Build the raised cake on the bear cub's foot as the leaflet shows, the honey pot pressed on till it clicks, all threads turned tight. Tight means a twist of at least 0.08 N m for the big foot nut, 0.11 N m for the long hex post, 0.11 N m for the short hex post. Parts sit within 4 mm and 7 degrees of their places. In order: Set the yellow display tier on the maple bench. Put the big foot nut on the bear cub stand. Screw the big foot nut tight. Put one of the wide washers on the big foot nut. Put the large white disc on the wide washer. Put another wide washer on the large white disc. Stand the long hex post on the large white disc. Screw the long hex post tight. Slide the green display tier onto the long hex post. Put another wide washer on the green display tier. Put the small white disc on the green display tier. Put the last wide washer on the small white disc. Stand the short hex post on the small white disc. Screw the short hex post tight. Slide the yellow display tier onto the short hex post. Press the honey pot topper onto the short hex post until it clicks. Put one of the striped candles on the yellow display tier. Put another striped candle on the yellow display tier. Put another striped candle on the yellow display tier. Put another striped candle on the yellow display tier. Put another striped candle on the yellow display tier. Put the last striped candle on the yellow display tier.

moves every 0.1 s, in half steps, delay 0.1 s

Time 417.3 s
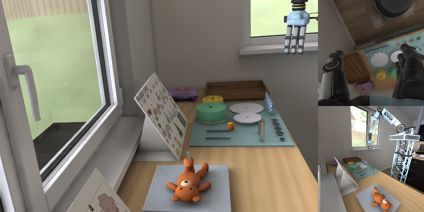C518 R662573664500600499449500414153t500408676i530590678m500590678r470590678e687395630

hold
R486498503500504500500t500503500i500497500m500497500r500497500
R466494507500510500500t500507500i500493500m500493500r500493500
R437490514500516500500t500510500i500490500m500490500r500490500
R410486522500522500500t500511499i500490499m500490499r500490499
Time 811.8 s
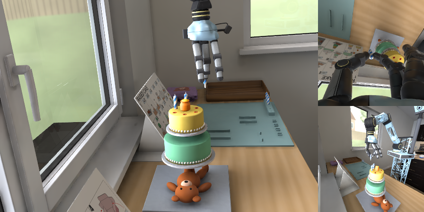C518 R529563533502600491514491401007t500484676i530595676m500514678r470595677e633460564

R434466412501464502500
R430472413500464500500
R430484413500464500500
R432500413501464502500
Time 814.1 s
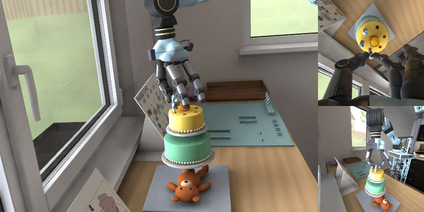C518 R502573499505600494558492419007t500484676i530595676m500514678r470595677e607491542

R501518502
R500514500
R500506500
R500502500
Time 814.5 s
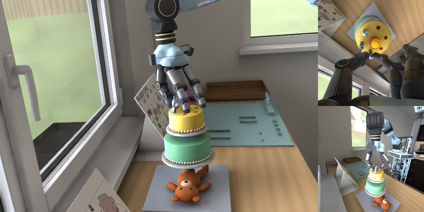C518 R502576499505600494558492419007t500484676i530595676m500514678r470595677e607492542

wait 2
Rt500504499m500493498
Rt500499500m500499500
Rm500501500
hold
Rt500499500m500501500
Rm500501500
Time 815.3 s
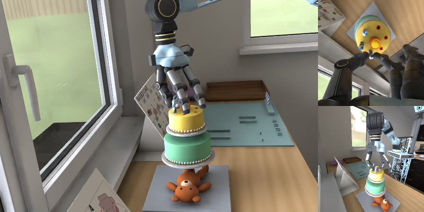C518 R502576499505600494558492419011t500483676i530595676m500516679r470595677e607492542

Rt500495500i500502499m500505500r500502499
Rt500494499i500515492m500505499r500516491
Rt500496499i500519489r500517491
Rt500498500i500519488m500501500r500516490
Ri500516489r500515489
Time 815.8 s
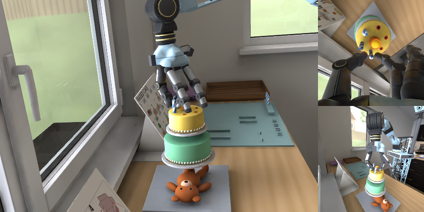C518 R502576499505600494558492419020t500478676i530609669m500521678r470609669e607492542

Ri500512491r500512490
Ri500508494r500510492
Rr500506495
Ri500501499
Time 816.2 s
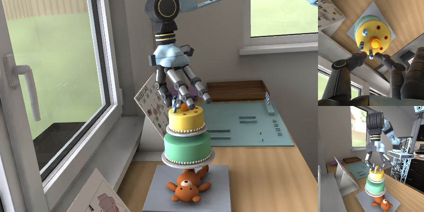C518 R502576499505600494558492419020t500477676i530624658m500520678r470622659e607492542

hold
Ri500502498
R500488500
R501470502
R501448502i500503497
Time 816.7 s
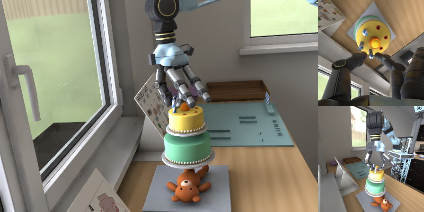C518 R502574499505600494558492419020t500477676i530623659m500520678r470624657e607491542

R503430501
R515434518499508498500
R538456548499520498500
R558480578500530500500
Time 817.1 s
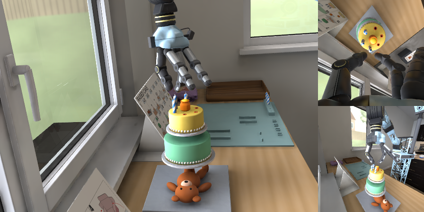C518 R505562503505600493553492415020t500477676i530622659m500520678r470624657e612483545

R570494591500534500500
R571504590497534499500
R569516589499534498500
R567524590499536498500
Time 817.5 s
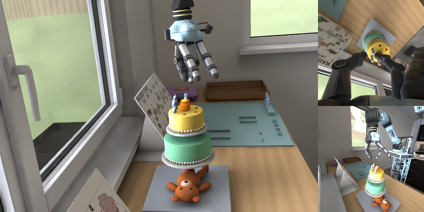C518 R519563522503600492531492405020t500477676i530622659m500520678r470624657e626466559

R566528588499534498500
R566532588500534500500
R566532588500534500500
R567532585499534498500
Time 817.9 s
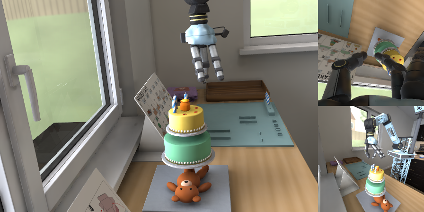C518 R533569540500600492506492401020t500477676i530622659m500520678r470624657e638456567

R566532588499534498500
R564534589500534500500
R566532588500532500500
R567532585500532500500
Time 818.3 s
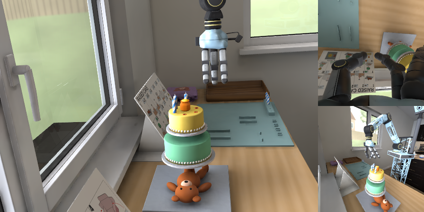C518 R546576558498600492481491402020t500477676i530622659m500520678r470624657e648450573

R566532588499534498500
R566534588499534498500
R566534588500534500500
R566534586500534500500
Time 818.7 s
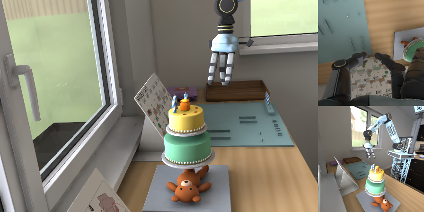C518 R560583576496600492458491410020t500477676i530622659m500520678r470624657e656446577

R566532586500534500500
R566532588502534499500
R566532588502534499500
R567534585500534500500
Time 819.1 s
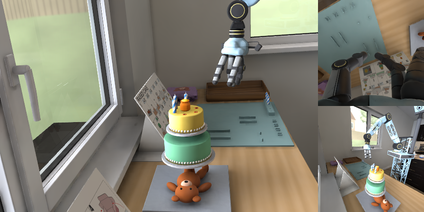C518 R573590594494600493437491423020t500477676i530622659m500520678r470624657e662444581

R566534588499534498500
R566534588499534498500
R566534586502534499500
R567534585502532499500
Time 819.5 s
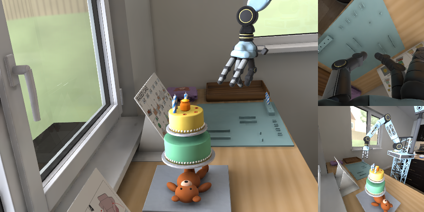C518 R587597612493600494420491441020t500477676i530622659m500520678r470624657e667445587

R566532588500534500500
R566534586500534500500
R566534586502534499500
R566532586502534499500
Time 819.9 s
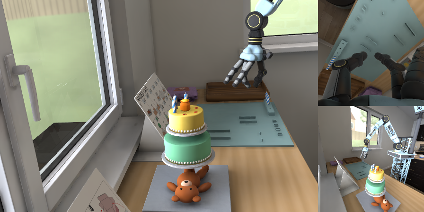C518 R600604631492600496408491462020t500477676i530622659m500520678r470624657e670447595

R567532585500534500500
R568534587500534500500
R566534588502534499500
R566534586502534499500
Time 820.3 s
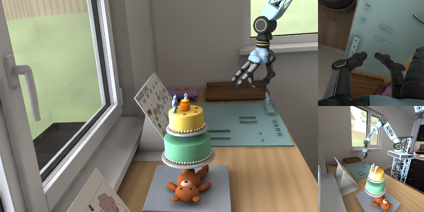C518 R614611649492600498401491486020t500477676i530622659m500520678r470624657e673450603

R566532586502532499500
R566534586500532500500
R565536584501532502500
R552540568503528501500
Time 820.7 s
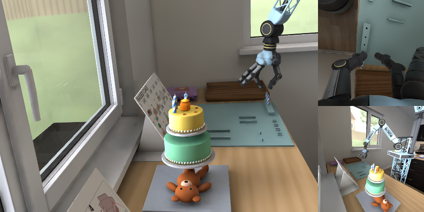C518 R627619667491600500401491509020t500477676i530622659m500520678r470624657e676456613

R533542541502518499500
R513536516
hold
R500504500
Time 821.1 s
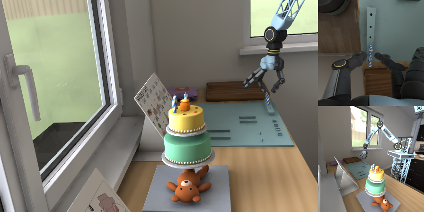C518 R632626672492600501402492517020t500477676i530622659m500520678r470624657e676461618

hold
hold
R500500500
hold
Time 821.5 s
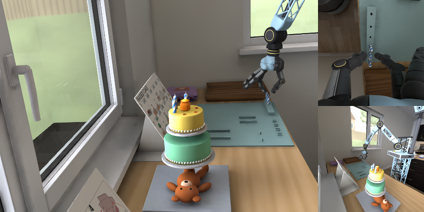C518 R631625672492600501402492517020t500477676i530622659m500520678r470624657e675461618

hold
R497518499
R497534497
R497546497
R500542500
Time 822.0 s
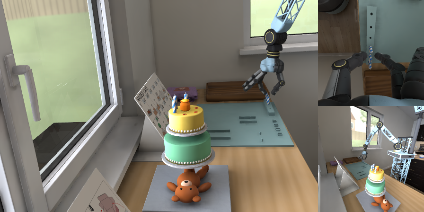C518 R631630672492600501402492517020t500477676i530622659m500520678r470624657e673464621

R500532500
R500518500
R500508500
hold
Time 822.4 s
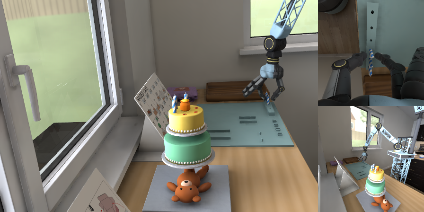C518 R631636672492600501402492517020t500477676i530622659m500520678r470624657e672467623

R500500500
hold
Rt500502500i500502498m500497500
Rt500505500m500494500
Rt500505500
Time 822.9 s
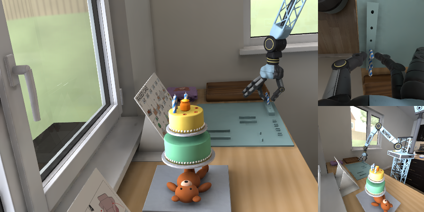C518 R631636672492600501402492517018t500478676i530622660m500519679r470624657e672467623

Rt500505500i500503497m500494500
Rt500505500m500494500
Rt500501500m500498499
Rt500503498i500502498m500494497r500499501
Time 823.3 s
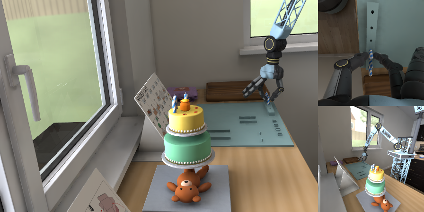C518 R631636672492600502402491517009t500482676i530621660m500515679r470624657e672467623

Rt500506497i500499501m500489495r500494505
Rt500508496i500495504m500487494r500493506
Ri500493506m500488495r500492506
Ri500492506r500492506
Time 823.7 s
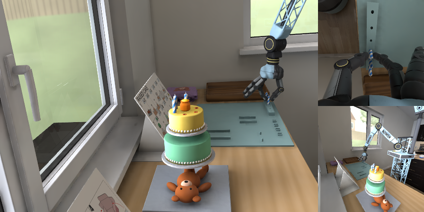C518 R631636672492600501402492517007t500483675i530618663m500513678r470619662e672467623

Ri500493505r500492506
Ri500495503r500492505
R500498500i500498501r500492505
R500488500r500492505
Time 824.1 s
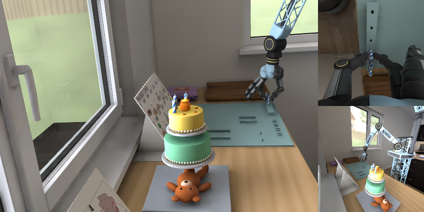C518 R631636672492600501402491517007t500483675i530606672m500513678r470609668e672467623

R500476500r500492505
R499464498r500492505
R497460493t500507498r500493504
R483454472
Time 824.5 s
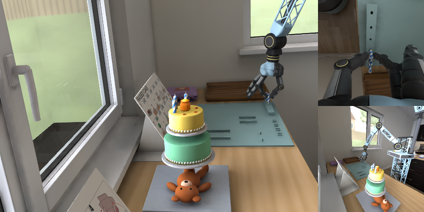C518 R631631672492600502402491517007t500483675i530603673m500513678r470600674e674463620

R465452447500498500500
R448454426500496500500
R442460415
R441464414500496500500
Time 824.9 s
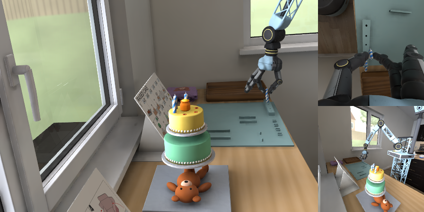C518 R623621660491600502402491515007t500483676i530603673m500513678r470597676e671455608

R440464412
R438464412498496501500
R438464412497496499500
R441464414497496499500
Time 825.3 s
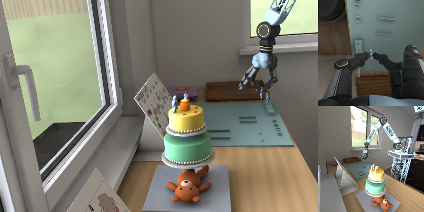C518 R611614642491600502401491513007t500483676i530603673m500513678r470597676e666449595

R440464412500496500500
R441464414500496500500
R441464414498496501500
R439464414498496501500
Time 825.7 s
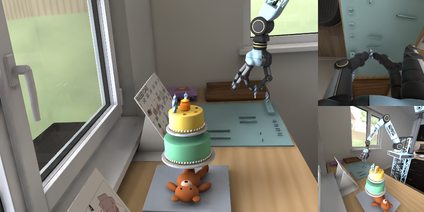C518 R599606624491600501401491510007t500483676i530603673m500513678r470597676e663444583

R441464414500496500500
R440464412500496500500
R440464412498496501500
R441464414498496501500
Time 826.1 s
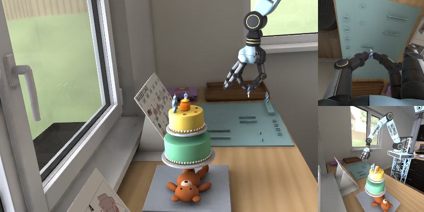C518 R586599606491600501401491508007t500483676i530603673m500513678r470597676e661442571

R441464414500496500500
R438464412500496500500
R440466412498496501500
R441464414498496501500
